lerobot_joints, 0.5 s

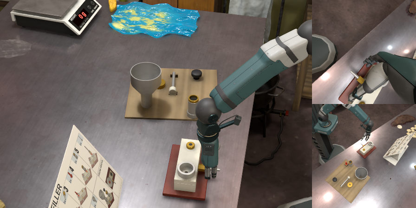R joints 2 37 91 54 -62, 556 -43 113, -33 -52 -79, 38 69 -62, 96, tips 15 -9 124, 23 103 125, 6 102 126. Torso joints 604. Base. Camera 1096 990 1334, -24 -72 -65, -94 33 -1
{"j1.pos": 2.4, "j2.pos": 36.8, "j3.pos": 91.4, "j4.pos": 53.9, "j5.pos": -62.3, "grip.pos": 100, "thumb_x.pos": 15.4, "thumb_y.pos": -9.2, "thumb_z.pos": 123.7, "index_x.pos": 23.3, "index_y.pos": 103.0, "index_z.pos": 124.8, "middle_x.pos": 6.0, "middle_y.pos": 101.7, "middle_z.pos": 126.3, "t1.pos": 604.0, "forward.pos": 0.0, "left.pos": 0.0, "turn_left.pos": 0.0}

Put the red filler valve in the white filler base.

{"j1.pos": 3.1, "j2.pos": 36.0, "j3.pos": 92.6, "j4.pos": 52.8, "j5.pos": -61.0, "grip.pos": 95, "thumb_x.pos": 15.6, "thumb_y.pos": -0.9, "thumb_z.pos": 123.8, "index_x.pos": 23.7, "index_y.pos": 95.4, "index_z.pos": 125.1, "middle_x.pos": 6.6, "middle_y.pos": 98.8, "middle_z.pos": 124.6, "t1.pos": 604.0, "forward.pos": 0.1, "left.pos": 0.0, "turn_left.pos": 0.0}
